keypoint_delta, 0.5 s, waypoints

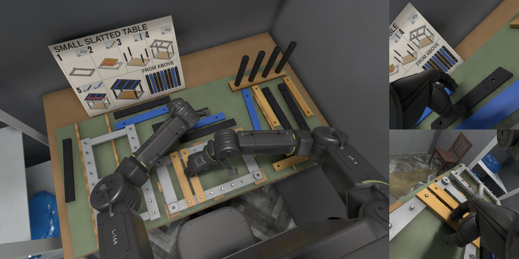R 29 793 169, 7 100 3, -94 7 -34, 36, tips 13 14 105, 20 63 105, 5 64 105, -8 33 55, -18 32 50. L -39 781 391, 0 100 0, 35 0 -94, 38, tips 13 -14 104, 20 -65 105, 5 -65 105, -8 -34 56, -18 -33 50. Base. Camera 847, 2 92 38, 100 -2 0

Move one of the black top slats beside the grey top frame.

R528482524503499485507500508t500501500i500501501m500499501r500500500l500500500 L498533500502500494499500503t500500500i500500500m500500500r500500501l500500500 B500500500
